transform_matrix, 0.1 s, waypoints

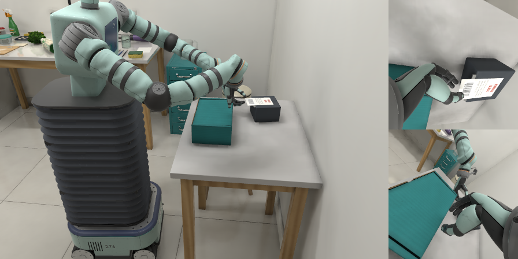R 563 -107 889, 0 0 -100, 12 99 0, 34, tips 12 16 104, 17 62 105, 3 62 105. L 642 70 821, 80 -58 -14, 17 1 98, 20, tips 13 -22 104, 18 -55 105, 3 -55 106. Base. Camera 445 -1207 1420, -2 86 -51, 100 1 -1
right matrix: -0.993 0.121 -0.003 0.563 0.121 0.993 0.002 -0.107 0.003 0.002 -1.000 0.889; gripper: 0.034; thumb: 0.012 0.016 0.104; index: 0.017 0.062 0.105; middle: 0.003 0.062 0.105
left matrix: 0.570 0.174 0.803 0.642 0.814 0.009 -0.580 0.070 -0.108 0.985 -0.137 0.821; gripper: 0.020; thumb: 0.013 -0.022 0.104; index: 0.018 -0.055 0.105; middle: 0.003 -0.055 0.106
base: 0.000 0.000 0.000

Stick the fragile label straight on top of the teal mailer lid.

right matrix: -0.993 0.117 0.006 0.563 0.117 0.993 0.006 -0.107 -0.006 0.007 -1.000 0.889; gripper: 0.033; index: 0.019 0.062 0.105
left matrix: 0.569 0.174 0.804 0.662 0.816 0.006 -0.579 0.055 -0.105 0.985 -0.139 0.818; gripper: 0.007; thumb: 0.013 -0.028 0.104; index: 0.018 -0.047 0.105; middle: 0.003 -0.046 0.106
base: 0.000 0.000 -0.001
